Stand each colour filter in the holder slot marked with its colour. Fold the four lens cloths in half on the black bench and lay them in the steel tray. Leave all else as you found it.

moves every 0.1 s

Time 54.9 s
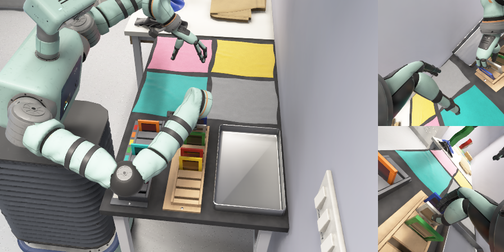C544 R505725483499600500510500599016t513525604i518553605m504554605e460697405 L499686520500600500401500511080t513510603i518411604m503410605e466658595

R499500500
hold
hold
Rt500505500i499495500m500495500
hold
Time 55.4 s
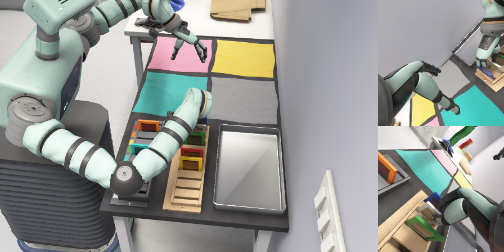C544 R505725483499600500510500599014t513526605i518553606m504553606e460697405 L499686520500600500401500511080t513510603i518411604m503410605e466658595

Rt500505500i500494500m500494500
Rt500505500i500494500m500494500
Rt500505500i500494500m500494500
Rt500501500
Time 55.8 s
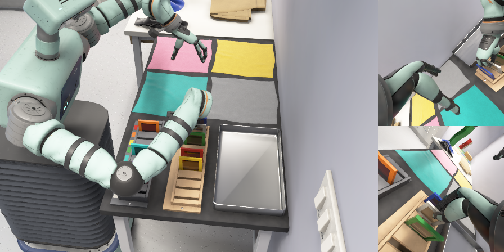C544 R505725483499600500510500599003t513530605i518546606m504546606e460697405 L499686520500600500401500511080t513510603i518411604m503410605e466658595

Rt501512495i499492496m500497497
Rt503525488i499486492m500494495
Rt504533482i499481489m500491494
Rt504530484
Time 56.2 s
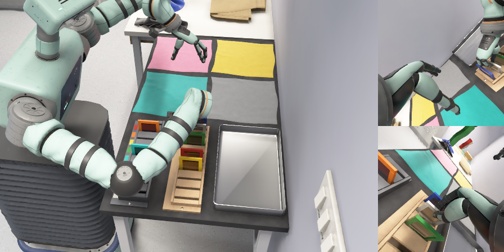C544 R505725483499600500510500599000t513533604i519545605m503546605e460697405 L499686520500600500401500511080t513510603i518411604m503410605e466658595

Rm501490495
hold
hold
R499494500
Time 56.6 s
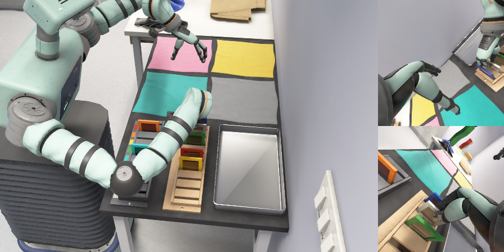C544 R505725483499600500510500599000t512533604i517545605m503546605e460697405 L499686520500600500401500511080t513510603i518411604m503410605e466658595

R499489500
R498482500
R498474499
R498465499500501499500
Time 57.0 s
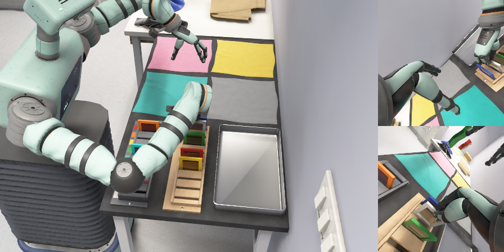C544 R505717483500600500510500599000t512533604i517545605m503545605e460693405 L499686520500600500401500511080t513510603i518411604m503410605e466658595

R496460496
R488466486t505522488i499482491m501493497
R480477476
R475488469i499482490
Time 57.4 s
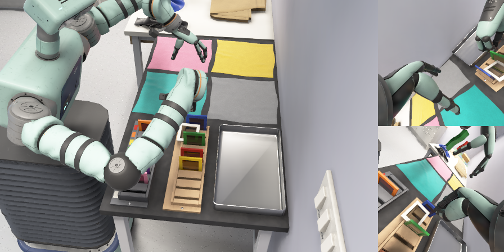C544 R500704477501600500511500599000t512540602i518542605m505542604e458685399 L499686520500600500401500511080t513510603i518411604m503410605e466658595

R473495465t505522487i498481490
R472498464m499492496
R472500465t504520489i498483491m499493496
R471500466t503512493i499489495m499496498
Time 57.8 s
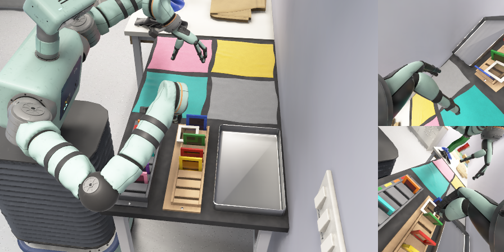C544 R489703461502600500511499599000t511541602i518541604m503541604e446684384 L499686520500600500401500511080t513510603i518411604m503410605e466658595

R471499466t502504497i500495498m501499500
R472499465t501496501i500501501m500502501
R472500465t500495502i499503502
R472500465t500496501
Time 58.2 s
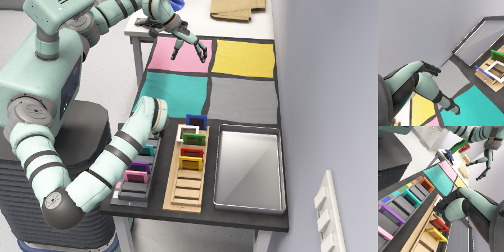C544 R477703446502600500511499599000t511539602i519542605m503542604e429682371 L499686520500600500401500511080t513510603i518411604m503410605e466659595

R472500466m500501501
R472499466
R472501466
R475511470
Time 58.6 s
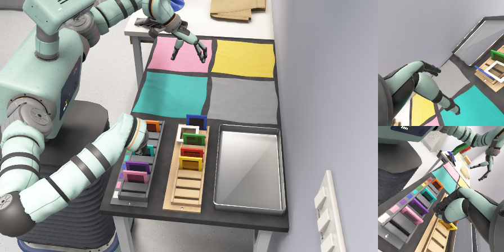C544 R465703431501600500511499599000t511537602i519542605m503543605e407673364 L499686519500600500401500511080t513510603i518411604m503410605e466659595

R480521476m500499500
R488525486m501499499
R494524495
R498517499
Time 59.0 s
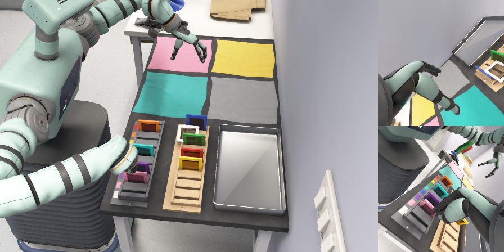C544 R460714424501600500511499599000t511536602i519542605m503543605e397665364 L499686520500600500401500511080t513510603i518411604m503410605e466659595

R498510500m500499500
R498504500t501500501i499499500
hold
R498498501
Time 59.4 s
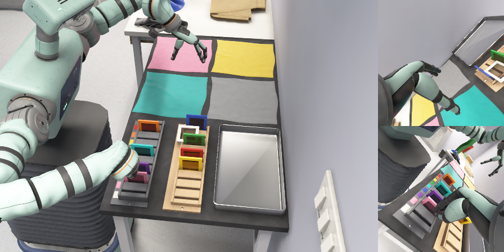C544 R460717424501600500511500599000t511536603i518542605m503543605e397667364 L499686519500600500401500511080t513510603i518411604m503410605e466659595

Rt501501500
Rt501500500
R499496500t501489503i501511503m500510503
R499494501t501471504i501531503m499531503
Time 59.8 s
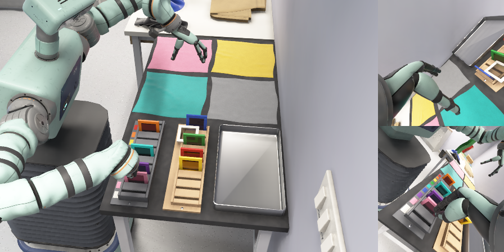C544 R460716424500600500511500599000t511535603i519544606m503545606e397667364 L499686519500600500401500511080t513510603i518411604m503410605e466659595

R501491504500501500500t501457500i501541499m500541500
R503490508500504500500t501464497i499532497
R507493514500509501500i498521495m501517497
R511496519501514501500t500491498m501509498
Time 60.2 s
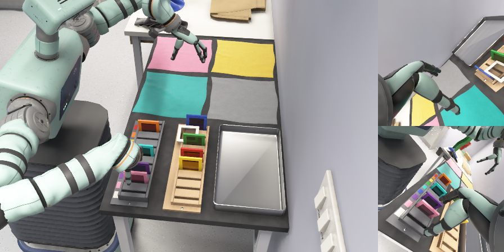C544 R462713427500600500518500598077t513493604i518581607m503584606e400670363 L499686519500600500401500511080t513510603i518411604m503410605e466659595

R513497521501516500500
R513498522501516500500m500503499
R513498522501516500500
R512498522502516500500
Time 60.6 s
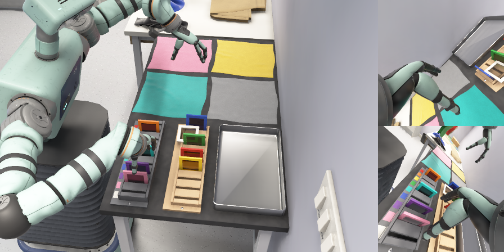C544 R468713437498600501541499591080t512490603i517585605m504589605e409676364 L499686519500600500401500511080t513510603i518411604m503410605e466659595

R512498522502516500500
R513499522501516500500
R513499522501516500500
R513498521501516500500
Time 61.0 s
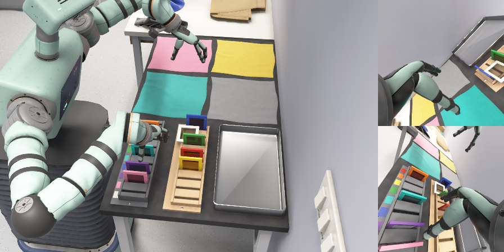C544 R474713446498600504562499578080t512490603i517586605m503590605e419680367 L499686519500600500401500511080t513510603i518411604m503410605e466659595

R513498522501516501500
R512499522501516501500
R513499521501516500500
R513498521502516499500
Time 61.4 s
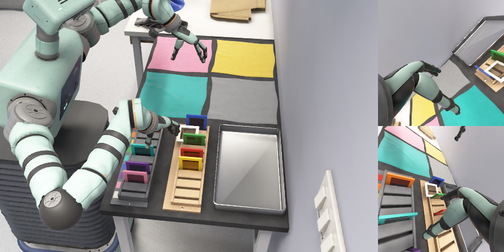C544 R480713456497600505579499561080t512490603i517586605m503590605e432682373 L499686520500600500401500511080t513510603i518411604m503410605e466658595

R512498522502516500500
R512498522501516500500
R513498521501516500500
R513499522501516500500
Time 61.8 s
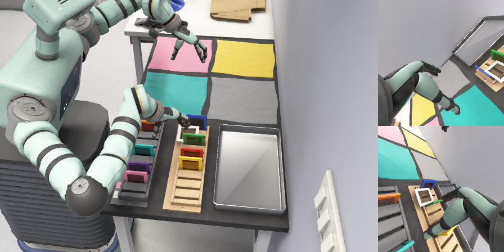C544 R486713465498600508592498539080t512490603i517586605m503590605e444681382 L499686520500600500401500511080t513510603i518411604m503410605e466658595

R512499521501516500500
R512498521501516500500
R512498521501516501500
R512498521501516501500
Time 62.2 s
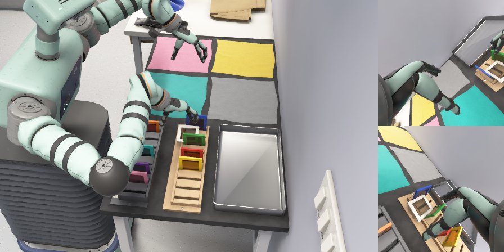C544 R493713475499600510599500515080t512490603i517586605m503590605e455678394 L499686520500600500401500511080t513510603i518411604m503410605e466658595

R512499521501515500500
R512501521501515500500
R510507517501512500500
R507513513501507500500
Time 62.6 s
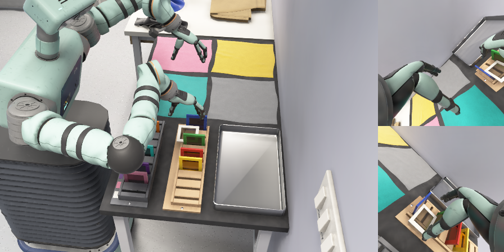C544 R498715484500599511600501494080t512490603i517586605m503590605e462675407 L499686520500600500401500511080t513510603i518411604m503410605e466658595

R503519508
R499522503
R498519501500500499500
R499515501
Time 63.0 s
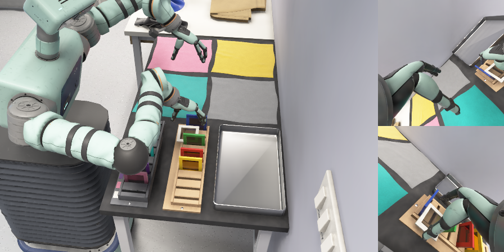C544 R499724486500599511600501491080t512490603i517586605m503590605e463681409 L499686520500600500401500511080t513510603i518411604m503410605e466658595

R499509501
R499505500
hold
hold
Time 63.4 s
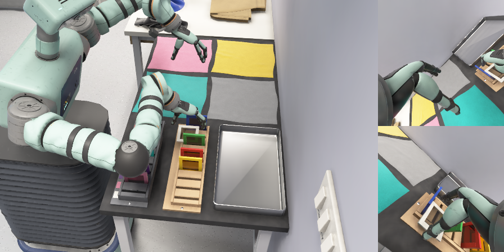C544 R499728487501599511600500491080t512490603i517586605m503590605e463683410 L499686520500600500401500511080t513510603i518411604m503410605e466658595

hold
hold
hold
hold
hold
hold
hold
hold
hold
hold
R498499500
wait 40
R499499500
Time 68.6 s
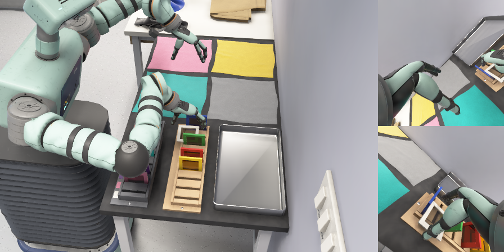C544 R499728487501599511600500491080t512490603i517586605m503590605e463683410 L499686520500600500401500511080t513510603i518411604m503410605e466658595

R499500500
R499502500
R499503500
R499504500
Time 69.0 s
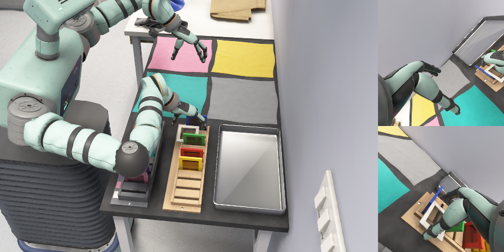C544 R499729487501599511600500491080t512490603i517586605m503590605e463684410 L499686520500600500401500511080t513510603i518411604m503410605e466658595

R499504500
R499504500
R499504500
R499504500500501500500
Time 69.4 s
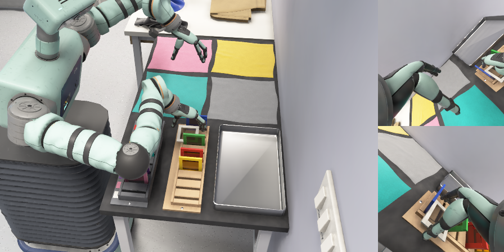C544 R499731487501599511600500491080t512490603i517586605m503590605e463686410 L499686520500600500401500511080t513510603i518411604m503410605e466658595

R499504500
R499504500
R499504500
R499503500
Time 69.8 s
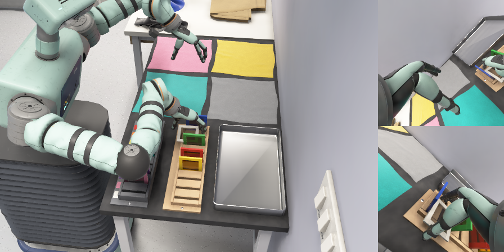C544 R499734487501599511600501490080t512490603i517586605m503590605e464688410 L499686520500600500401500511080t513510603i518411604m503410605e466658595

R499502500501500500500
hold
hold
R499500500
hold
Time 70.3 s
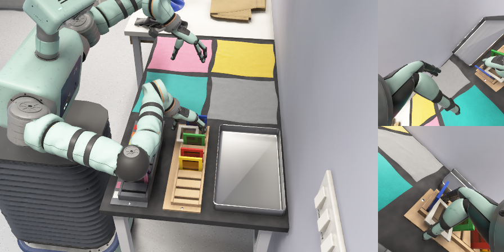C544 R499735487501599512600500490080t512490603i517586605m503590605e463689410 L499686520500600500401500511080t513510603i518411604m503410605e466658595

Rt500502501i500501500m500498501
Rt500509501i500496500m500493500
Ri500491500m500487500
Rt500508501i500494500m500497500
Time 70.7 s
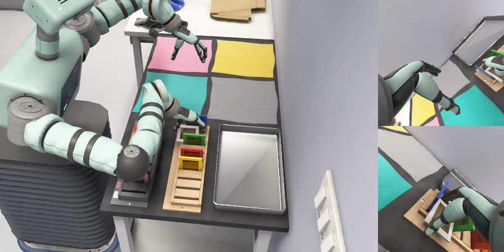C544 R500735487501599512600500490073t512496604i517579606m504584604e463689410 L499686520500600500401500511080t513510603i518411604m503410605e466659595

Rt501508502i500498501m500497501
Rt501518503i500491502m500495501
Rt501530501i500480502m500489501
Rt501528499i500478501m500488501
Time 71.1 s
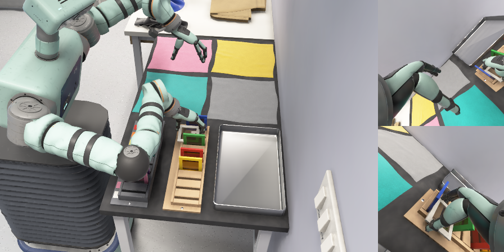C544 R500735487501599512600500490065t512503607i518581606m504582605e463689410 L499686520500600500401500511080t513510603i518411604m503410605e466658595

Rt501527498i499475500m500488501
Rm500489500
hold
Rt502528498
R498499500
R498498500
R498494500
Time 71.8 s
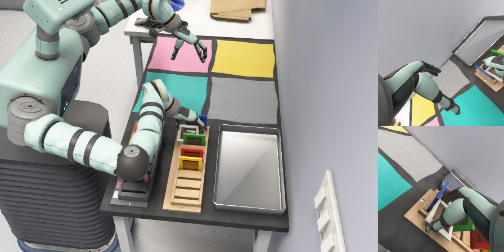C544 R499734487501599512600500490064t512502606i517579606m504580605e463688410 L499686520500600500401500511080t513510603i518411604m503410605e466659595

R499490500
R499487499
R499484499
R499481500
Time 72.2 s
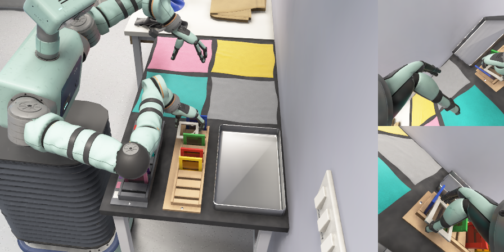C544 R499730487501599512600501490064t512502606i517578606m504579605e464685410 L499686520500600500401500511080t513510603i518411604m503410605e466658595

R499481500
R499481500
R499482500
R499482500
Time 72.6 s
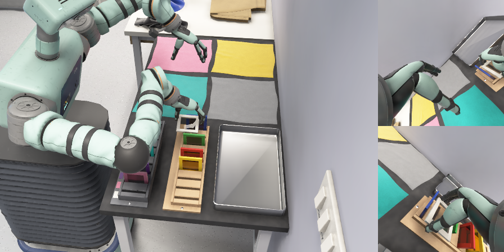C544 R499722487501599512600501490064t512502606i517578606m504579605e464680410 L499686520500600500401500511080t513510603i518411604m503410605e466658595

R499481499
R499483499
R499486500
R499490500
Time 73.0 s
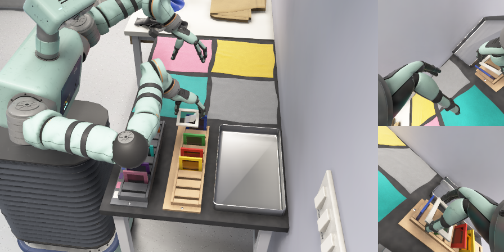C544 R500715487500599512600501490064t512502606i517578606m504579605e464675410 L499686520500600500401500511080t513510603i518411604m503410605e466658595

R499493500
hold
hold
R498498499
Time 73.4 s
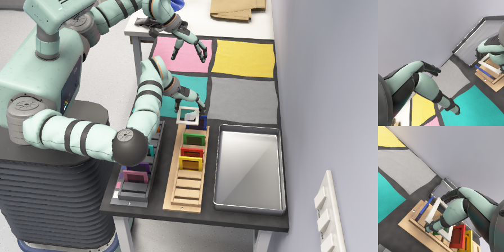C544 R500714487500599512600501490064t512502606i517578606m504579605e464674410 L499686520500600500401500511080t513510603i518411604m503410605e466658595

R498496498e500504499
R499494496
R498491493
R497487490
